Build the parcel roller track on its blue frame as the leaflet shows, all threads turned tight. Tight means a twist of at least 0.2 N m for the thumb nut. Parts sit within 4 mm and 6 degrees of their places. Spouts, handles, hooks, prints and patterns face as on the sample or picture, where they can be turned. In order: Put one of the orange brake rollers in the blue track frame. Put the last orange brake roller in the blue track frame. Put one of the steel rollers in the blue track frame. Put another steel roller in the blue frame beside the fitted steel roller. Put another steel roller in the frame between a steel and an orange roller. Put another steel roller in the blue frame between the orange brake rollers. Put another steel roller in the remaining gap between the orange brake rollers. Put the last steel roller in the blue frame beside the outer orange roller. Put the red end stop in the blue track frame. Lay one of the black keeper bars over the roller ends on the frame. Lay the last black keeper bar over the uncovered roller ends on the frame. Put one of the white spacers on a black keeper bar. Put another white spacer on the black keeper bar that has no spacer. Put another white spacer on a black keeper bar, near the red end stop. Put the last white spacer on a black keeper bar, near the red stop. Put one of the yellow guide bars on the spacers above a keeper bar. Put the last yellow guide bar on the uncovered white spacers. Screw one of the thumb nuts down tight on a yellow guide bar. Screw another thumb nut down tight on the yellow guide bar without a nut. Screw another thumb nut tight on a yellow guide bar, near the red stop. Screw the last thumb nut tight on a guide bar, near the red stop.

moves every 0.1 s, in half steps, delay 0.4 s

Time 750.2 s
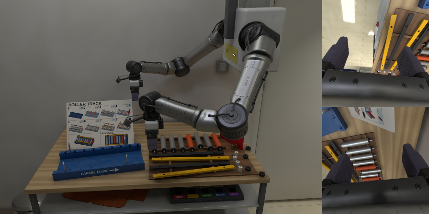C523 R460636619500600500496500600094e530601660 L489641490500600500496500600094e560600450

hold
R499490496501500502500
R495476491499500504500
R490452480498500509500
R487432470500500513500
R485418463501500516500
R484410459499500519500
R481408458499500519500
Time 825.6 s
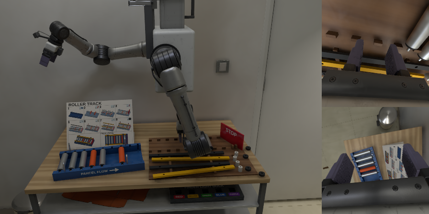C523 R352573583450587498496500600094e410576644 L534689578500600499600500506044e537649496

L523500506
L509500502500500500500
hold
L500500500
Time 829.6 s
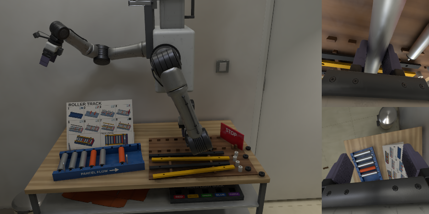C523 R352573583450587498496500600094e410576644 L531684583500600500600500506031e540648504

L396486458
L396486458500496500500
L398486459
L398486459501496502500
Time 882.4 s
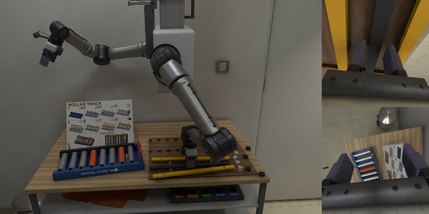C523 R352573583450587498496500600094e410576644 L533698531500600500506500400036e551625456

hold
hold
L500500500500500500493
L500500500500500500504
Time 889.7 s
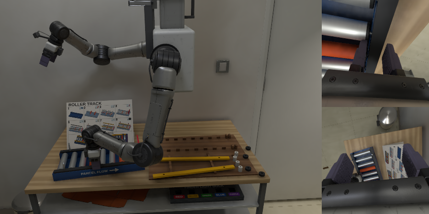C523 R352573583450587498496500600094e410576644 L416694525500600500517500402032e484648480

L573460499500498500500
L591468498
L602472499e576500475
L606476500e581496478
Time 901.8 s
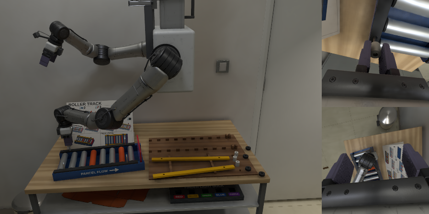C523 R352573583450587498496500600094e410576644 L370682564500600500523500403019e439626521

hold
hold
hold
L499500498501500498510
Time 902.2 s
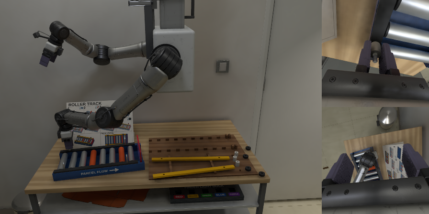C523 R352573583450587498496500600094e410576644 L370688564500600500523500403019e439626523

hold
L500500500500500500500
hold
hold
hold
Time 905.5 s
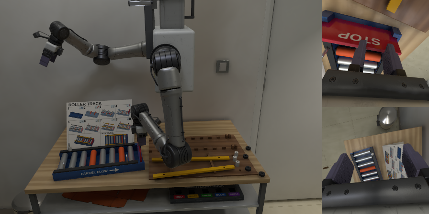C523 R352573583450587498496500600094e410576644 L474676550500600500523500403034e516651482

L608514484
L609516486e563454465
L609516486e560454470
L609516486
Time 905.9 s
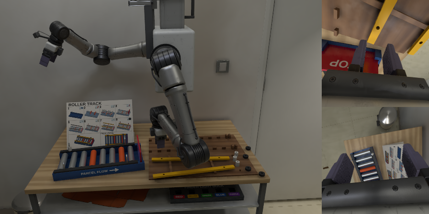C523 R352573583450587498496500600094e410576644 L498679547500600500523500403034e532644473

L610516484
L610514484
L609514486
L609516486
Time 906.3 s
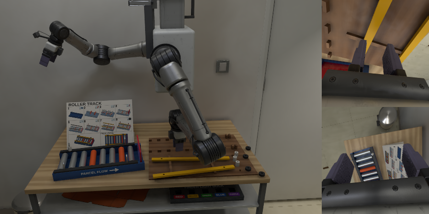C523 R352573583450587498496500600094e410576644 L522682544500600500523500403034e546635465

L609516486
L608514484
L608514484
L608516484
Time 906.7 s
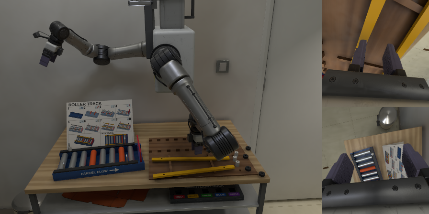C523 R352573583450587498496500600094e410576644 L546685540500600500523500403034e555625460

L603514488
L595512488
L574510490
L546506493
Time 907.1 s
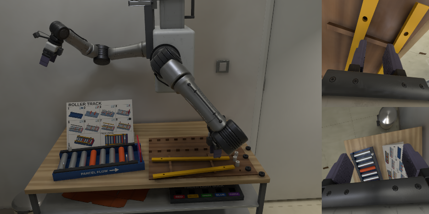C523 R352573583450587498496500600094e410576644 L570689537500600500523500403034e562619459

L522502498
hold
L502502499
hold
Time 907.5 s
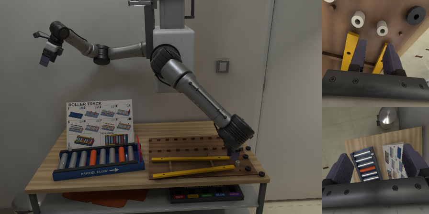C523 R352573583450587498496500600094e410576644 L590692535500600500523500403034e567615462

hold
hold
L504508501
L511518501
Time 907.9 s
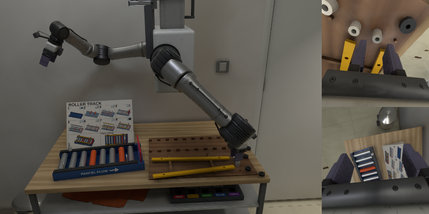C523 R352573583450587498496500600094e410576644 L593692534500600500523500403034e568615463

L511526501
L509530502
L504526501
L502518499
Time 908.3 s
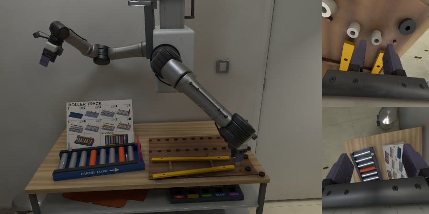C523 R352573583450587498496500600094e410576644 L593693534500600500523500403034e568615463

L499510498
hold
hold
L501500502500500500482
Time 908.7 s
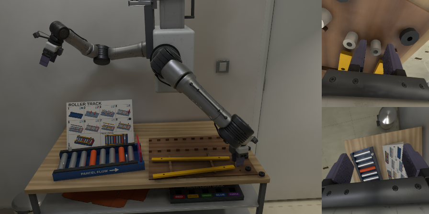C523 R352573583450587498496500600094e410576644 L595699534500600500523500403034e568617466

hold
hold
hold
hold
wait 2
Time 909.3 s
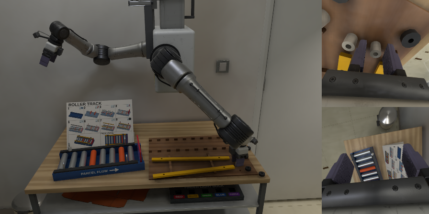C523 R352573583450587498496500600094e410576644 L595700534500600500523500403034e568618466

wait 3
L500482500
L500462500
L498442499
L487434500
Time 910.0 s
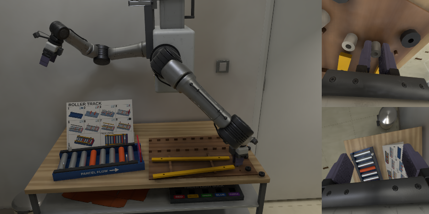C523 R352573583450587498496500600094e410576644 L595700534500600500523500403018e568618466

L463448503
L437468504
L410482506
L397488506
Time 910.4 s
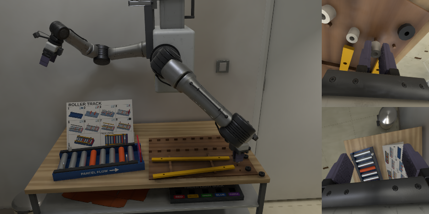C523 R352573583450587498496500600094e410576644 L595692534500600500523500403018e569614464

L393490507
L393490507e466528491
L393488507
L391488505
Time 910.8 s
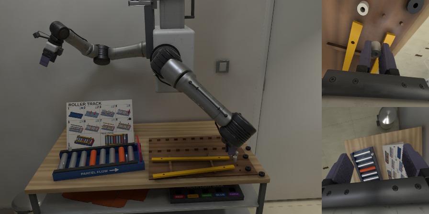C523 R352573583450587498496500600094e410576644 L582684535500600500523500403018e567613459

L393490505
L393490505
L392488503
L392488501
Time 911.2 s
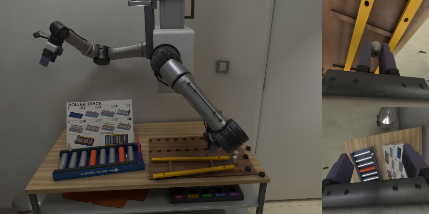C523 R352573583450587498496500600094e410576644 L559681537500600500523500403018e560618456

L393488498
L393488498
L393490497
L393490497
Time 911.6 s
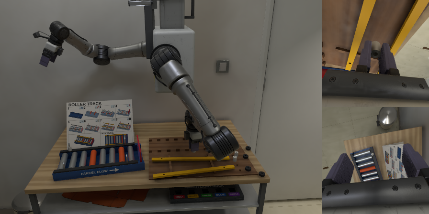C523 R352573583450587498496500600094e410576644 L536679537500600500523500403018e552626457

L393488497
L393488497
L393488497e432532524
L392490495e432528524
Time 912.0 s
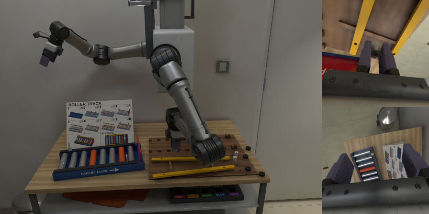C523 R352573583450587498496500600094e410576644 L512676537500600500523500403018e541634460

L393492492e429524519
L394494488e425518516
L394496486e426512512
L394498486e426508512
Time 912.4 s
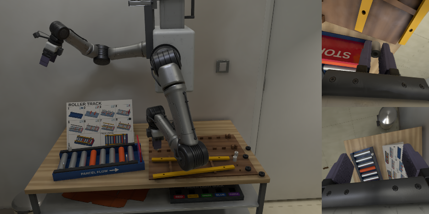C523 R352573583450587498496500600094e410576644 L489674536500600500523500403018e526642465

L394498486e427506513
L394500486e427502513
L394500486e426498512
L394500486e426494512
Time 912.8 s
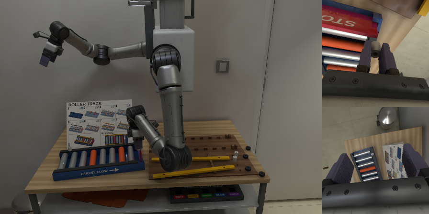C523 R352573583450587498496500600094e410576644 L465672534500600500523500403018e510646468

L392500482e428492511
L394498481e431488512
L396498479e431484512
L395500477e431482512
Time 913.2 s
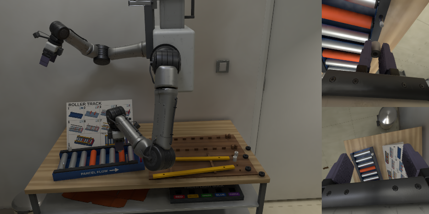C523 R352573583450587498496500600094e410576644 L442672531500600500523500403018e494647471

L395500477e431480512
L395498477e431476514
L395498477e430472517
L398500478e431470521
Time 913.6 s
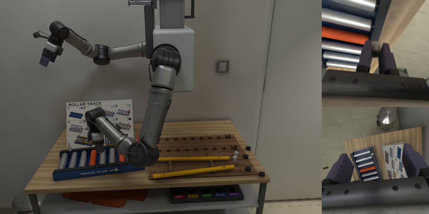C523 R352573583450587498496500600094e410576644 L419672527501600500523500403018e478644474

L407500482
L422498484
L448500488
L473500493
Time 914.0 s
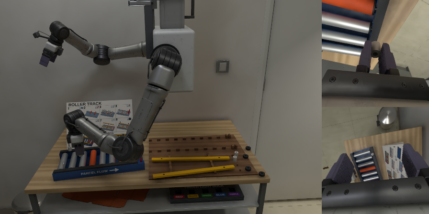C523 R352573583450587498496500600094e410576644 L396672522501600500523500403018e463639477

L491502498
hold
L498500501
hold
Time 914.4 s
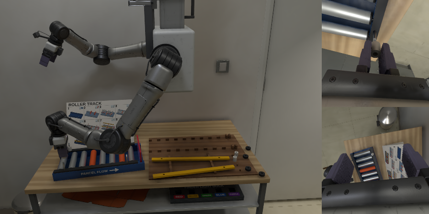C523 R352573583450587498496500600094e410576644 L379672518500600500523500403018e451633481

L500500500
hold
hold
hold
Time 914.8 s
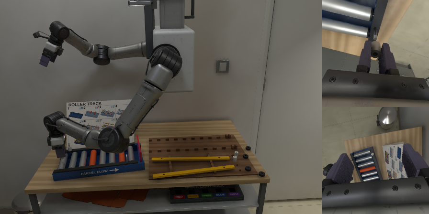C523 R352573583450587498496500600094e410576644 L378672518500600500523500403018e450632481

L500516500
L500532500
L502534499
L500528500
L500528500
L500526500
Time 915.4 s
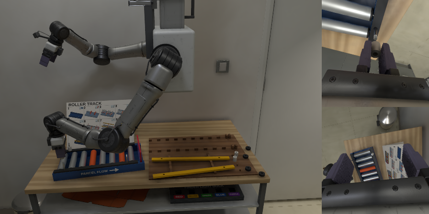C523 R352573583450587498496500600094e410576644 L378673518500600500523500403018e451633481

L502516499
hold
hold
L500514500
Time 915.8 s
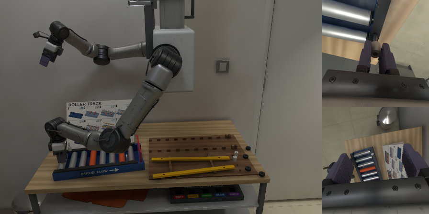C523 R352573583450587498496500600094e410576644 L378680518500600500523500403018e451634482

L500530500
L500532500
L500526500
L500514500
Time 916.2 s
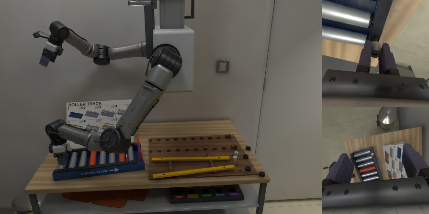C523 R352573583450587498496500600094e410576644 L378682518500600500523500403018e452634483

hold
L500500500
hold
L500500500500500500511
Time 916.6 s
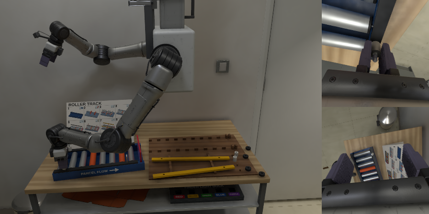C523 R352573583450587498496500600094e410576644 L378688518500600500523500403018e452635484

hold
hold
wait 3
L500496500
L500482500
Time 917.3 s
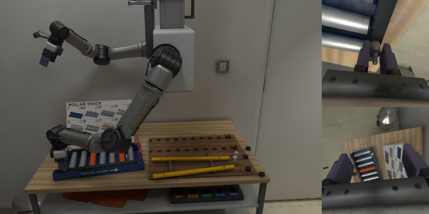C523 R352573583450587498496500600094e410576644 L378689518500600500523500403027e452635484

L500464500
L500442500e500496492
L508432500
L528448504
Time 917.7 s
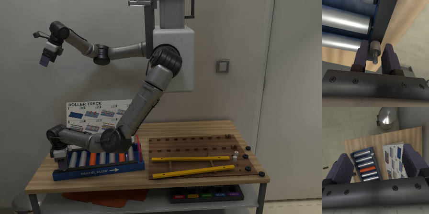C523 R352573583450587498496500600094e410576644 L378688518500600500523500403029e452635484

L554470505
L580490510
L598500513
L606506514e574532476
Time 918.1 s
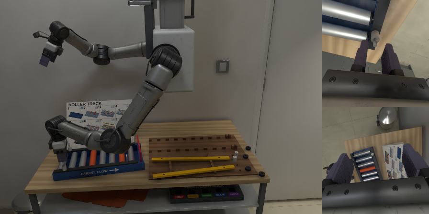C523 R352573583450587498496500600094e410576644 L379676518500600500523500403029e452634482

L608506514e577528479
L608504514e575522480
L606504514e575518480
L606506514e573516480
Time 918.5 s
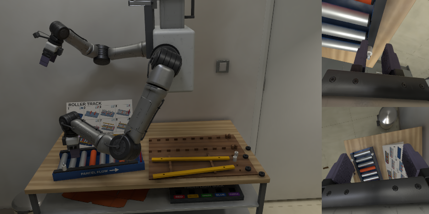C523 R352573583450587498496500600094e410576644 L397673520500600500523500403029e462638476

L606504514e574512482
L608504514e575508484
L606504514500500500505e575504484
L606504514e575500484
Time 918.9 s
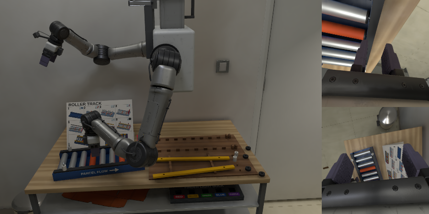C523 R352573583450587498496500600094e410576644 L420674523500600500523500403029e479643471

L606504512e573496487
L606504512e573494487
L606504514e574490488
L606504514e574488488
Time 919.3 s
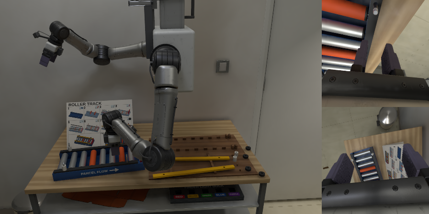C523 R352573583450587498496500600094e410576644 L444675526499600500523500403029e495645467

L606506514499500498500e574484488
L606510512e574480488
L606512514e572476489
L606512514e570472490
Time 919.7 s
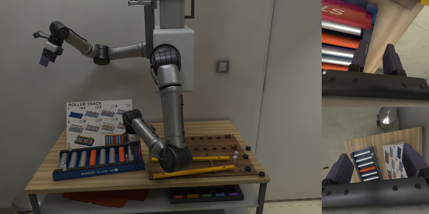C523 R352573583450587498496500600094e410576644 L467675529499600500523500403034e512644464

L606514512e568470490
L606516512e566468491
L606516512e562466492
L605514515
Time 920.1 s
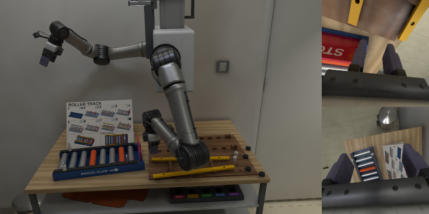C523 R352573583450587498496500600094e410576644 L490678532500600500523500403034e528640461

L605514515
L606514514
L606516512
L606516512
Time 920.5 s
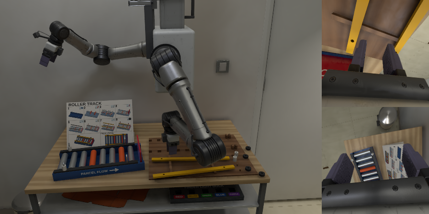C523 R352573583450587498496500600094e410576644 L513681535500600500523500403034e542633459

L604514513
L605514515
L606514514
L606514514
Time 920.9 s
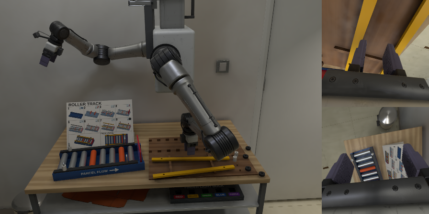C523 R352573583450587498496500600094e410576644 L536684538500600500523500403034e553626459

L606514512
L604514513
L604514513
L595514511
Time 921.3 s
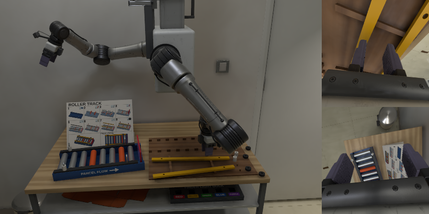C523 R352573583450587498496500600094e410576644 L559687541500600500523500403034e562620462

L580512510
L554506507
L530504503
L513502502
